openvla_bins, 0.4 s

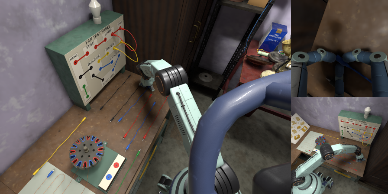R 28 -76 1164, 13 37 92, -49 83 -26, 16, tips 0 -17 132, 14 7 132, -14 8 132. Base. Camera 852, 5 -63 -77

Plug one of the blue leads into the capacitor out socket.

128 128 128 128 128 128 16 128 131 126 124 126 126 131 126 126 128 128 128
